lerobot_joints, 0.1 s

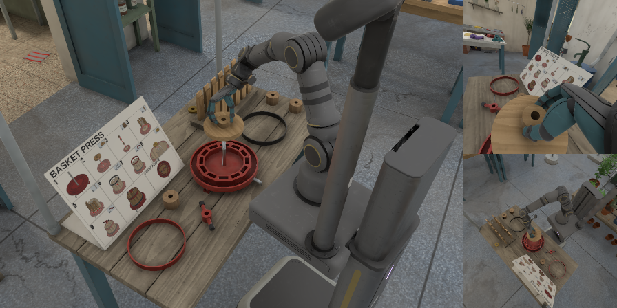R joints 14 24 -3 104 49 74 -83, 427 32 240, -40 32 -86, 61 79 1, 36, tips 12 10 104, 18 58 105, 3 58 105. Torso joints 590. Base. Camera -308 763 1108, 49 -52 -70, -73 -69 0
{"j1.pos": 14.1, "j2.pos": 23.8, "j3.pos": -3.5, "j4.pos": 103.8, "j5.pos": 49.3, "j6.pos": 74.2, "j7.pos": -82.8, "grip.pos": 44, "thumb_x.pos": 12.5, "thumb_y.pos": 9.8, "thumb_z.pos": 104.4, "index_x.pos": 17.8, "index_y.pos": 58.0, "index_z.pos": 105.3, "middle_x.pos": 3.3, "middle_y.pos": 58.3, "middle_z.pos": 105.5, "t1.pos": 589.6, "forward.pos": 0.0, "left.pos": 0.0, "turn_left.pos": 0.0}

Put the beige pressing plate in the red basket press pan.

{"j1.pos": 13.8, "j2.pos": 27.9, "j3.pos": -3.7, "j4.pos": 105.0, "j5.pos": 50.9, "j6.pos": 70.8, "j7.pos": -87.3, "grip.pos": 26, "thumb_x.pos": 13.5, "thumb_y.pos": 24.3, "thumb_z.pos": 102.4, "index_x.pos": 17.5, "index_y.pos": 49.0, "index_z.pos": 103.2, "middle_x.pos": 3.7, "middle_y.pos": 52.3, "middle_z.pos": 103.4, "t1.pos": 589.7, "forward.pos": 0.0, "left.pos": 0.0, "turn_left.pos": 0.0}
